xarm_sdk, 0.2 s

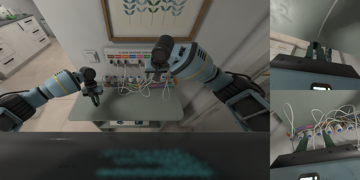R 508 -104 244, 33 0 -95, -1 100 0, 50. L 422 257 80, -40 -5 -92, 14 -99 0, 13. Base. Head 0 51. Camera 107 0 604, 63 0 -77, 0 -100 0
right.set_servo_cartesian([507.9, -104.0, 244.5, 179.9, 19.0, -179.5])
right.set_gripper_position(383)
left.set_servo_cartesian([421.9, 257.3, 79.6, -179.8, 23.6, 8.1])
left.set_gripper_position(97)
base.move(0.0, 0.0, 0.0)
head.move(0.0, 50.6)

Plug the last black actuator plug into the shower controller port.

right.set_servo_cartesian([482.6, -148.0, 229.7, 179.9, 15.5, -179.5])
left.set_servo_cartesian([432.3, 225.9, 107.6, -180.0, 23.2, 28.1])
left.set_gripper_position(0)
base.move(-0.1, -0.1, 0.0)
head.move(0.0, 50.5)
